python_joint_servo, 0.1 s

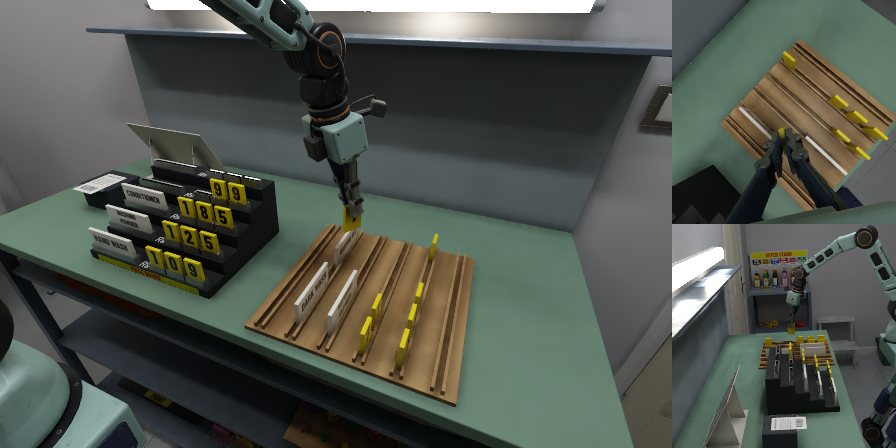R joints 6 20 -17 103 4 42 9, 532 -203 189, 23 -15 -96, -54 -84 0, 7. Torso joints 372. Base. Camera -7 -391 505, 78 32 -53, 39 -92 1
arm.servo_j([0.100, 0.351, -0.305, 1.792, 0.067, 0.741, 0.155])
arm.gripper.move(0.007)
torso.move(0.372)
base.move(0.000, 0.000, 0.000)

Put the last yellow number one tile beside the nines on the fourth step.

arm.servo_j([-0.079, 0.295, -0.363, 1.847, -0.034, 0.778, 0.484])
arm.gripper.move(0.000)
